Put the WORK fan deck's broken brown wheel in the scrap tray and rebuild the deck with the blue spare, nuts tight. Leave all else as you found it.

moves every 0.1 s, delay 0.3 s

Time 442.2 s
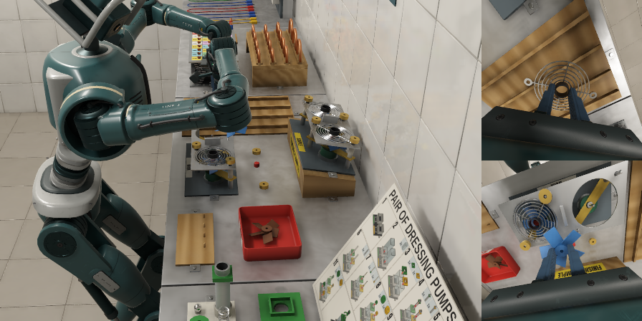C531 R490701638507600500499500600023e494652567 L483717716500600500426500567027e420659757

R489521517501498500500
R496523507501498500500
R499520501
R500513500
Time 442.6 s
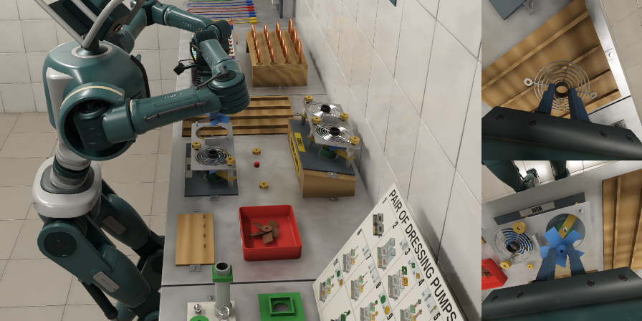C531 R480706654507600500496500600023e493654582 L483717716500600500426500567027e420659757

R500507500
hold
hold
hold
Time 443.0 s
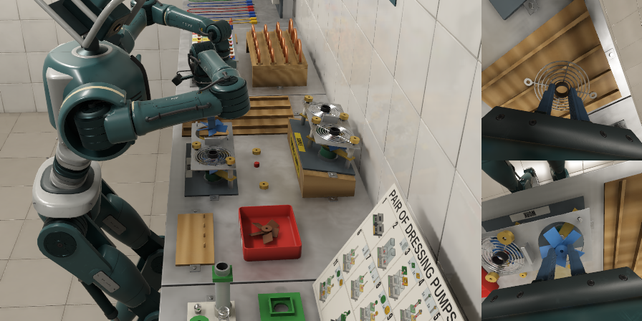C531 R479712655507600500495500600023e494657582 L483717716500600500426500567027e420659757

R500502499
R500505499
R500506500
R500506500
R499506500
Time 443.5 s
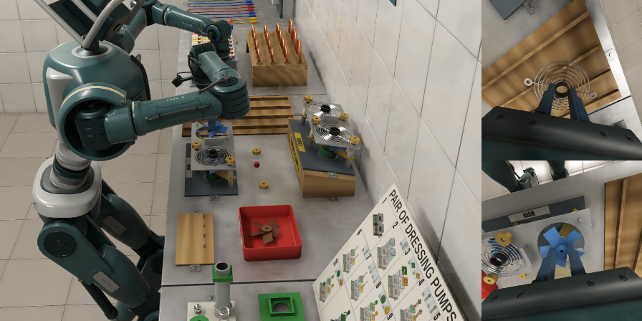C531 R479714654507600500495500600023e494658582 L483717716500600500426500567027e420659757

R499505500
R500502500
hold
hold
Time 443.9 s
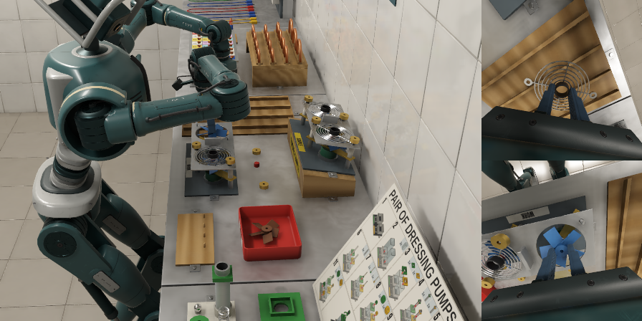C531 R479716654507600500495500600023e494659582 L483717716500600500426500567027e420659757

R500504500
R500508500
R500509500
R500508500
R500508500
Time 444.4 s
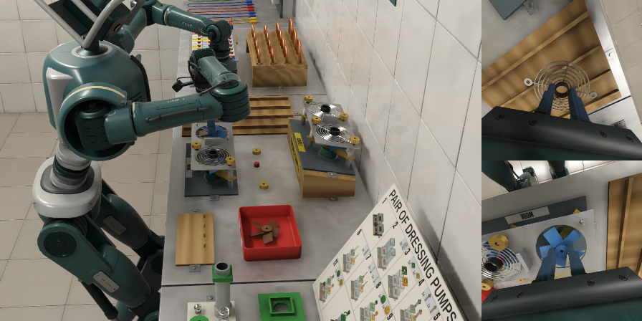C531 R479717654507600500495500600023e494660582 L483717716500600500426500567027e420659757

R499508500
hold
R500501500
hold
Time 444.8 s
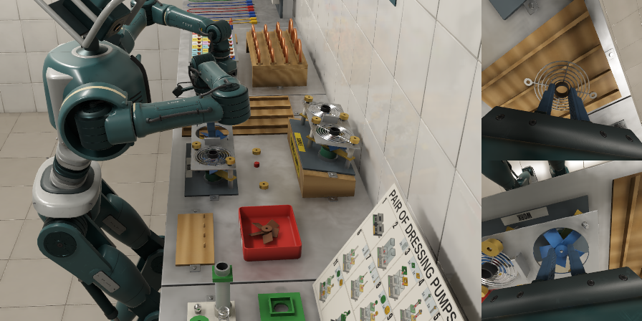C531 R479721654507600500495500600023e494662583 L483717716500600500426500567027e420659757

hold
R500501500500500500514
hold
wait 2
R500495500
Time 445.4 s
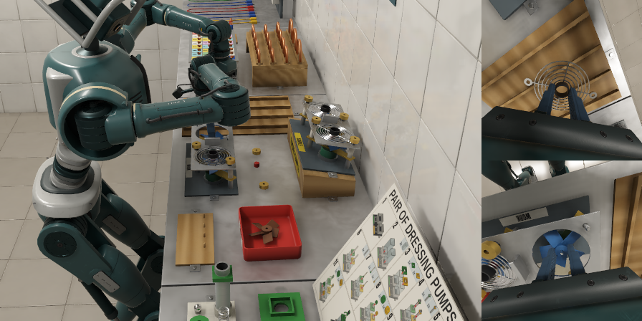C531 R479722655507600500495500600031e494662583 L483717716500600500426500567027e420659757

R500487500
R500477500500500500491
R501469500500500501500
R508470496
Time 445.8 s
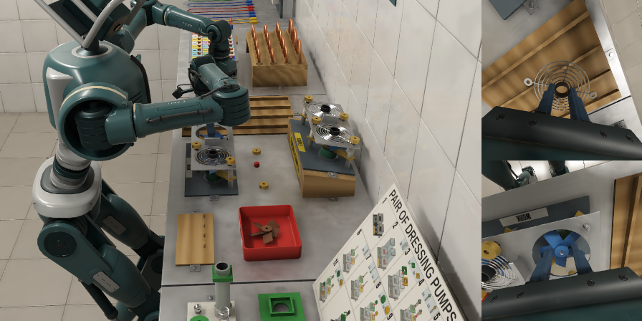C531 R479719654507600500495500600037e494661582 L483717716500600500426500567027e420659757

R520478490500500501500
R534487484500500502500
R544495480
R549505478499500502500
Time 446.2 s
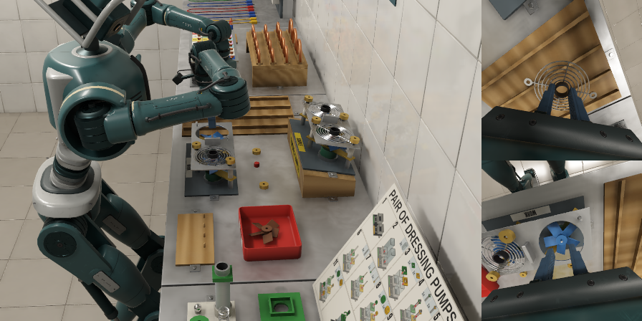C531 R482708653506600501495500600028e494655579 L483717716500600500426500567027e420659757

R549515477499500502500
R541526481500500502500
R527537487500500502500
R514539493
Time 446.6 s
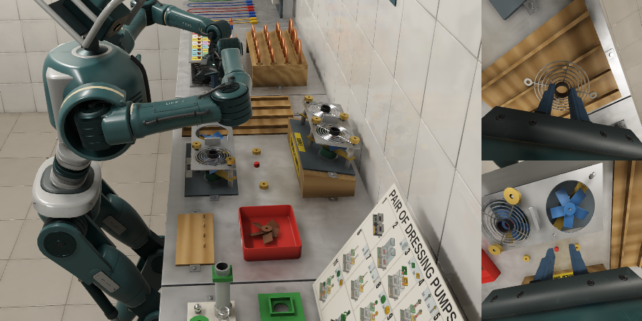C531 R501708645503600500494500600028e495658569 L483717716500600500426500567027e420659757

R505532497500500500500
R501520500500500500500
R500512500
R499506500
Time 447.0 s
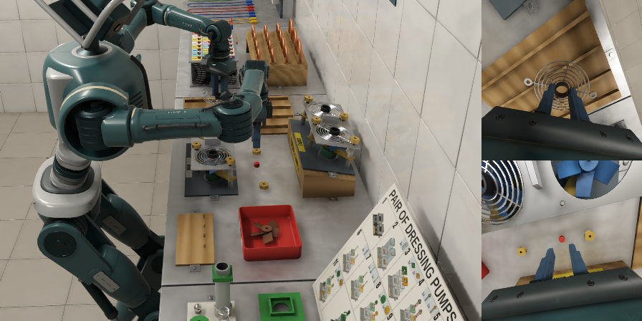C531 R512724639500600500494500600028e496667567 L483717716500600500426500567027e420659757

R500503500
hold
hold
hold
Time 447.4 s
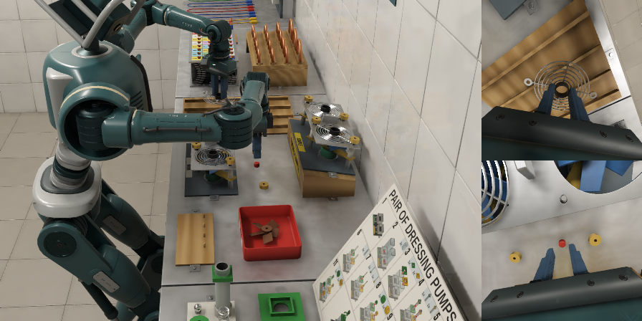C531 R512728639500600500495500600028e496669567 L483717716500600500426500567027e420659757

R499508501
R499515501
R500517500
R500515500
